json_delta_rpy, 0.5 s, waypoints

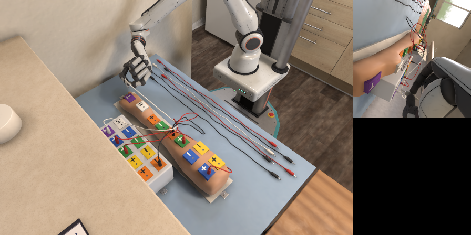R 704 -152 167, 95 16 -27, -17 99 0, 0, tips 27 53 154, 26 79 157, 9 65 87, -15 61 78, -32 60 71. Base. Camera 1013 553 860, -39 -48 -79, -74 67 -3

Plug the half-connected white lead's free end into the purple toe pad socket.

{"arm": {"position": {"x": 0.5, "y": 0.2, "z": -8.8}, "rotation": {"roll": -0.6, "pitch": -0.4, "yaw": 0.0}, "thumb": {"thumb_x": 1.6, "thumb_y": 9.0, "thumb_z": -3.9}, "index": {"index_x": 1.1, "index_y": -6.8, "index_z": -3.2}, "middle": {"middle_x": 0.0, "middle_y": -1.0, "middle_z": 1.0}, "ring": {"ring_x": -0.5, "ring_y": 0.5, "ring_z": -0.8}, "little": {"little_x": 1.0, "little_y": -1.0, "little_z": 1.0}}, "base": {"forward": -0.1, "left": 0.0, "turn_left": 0.0}}
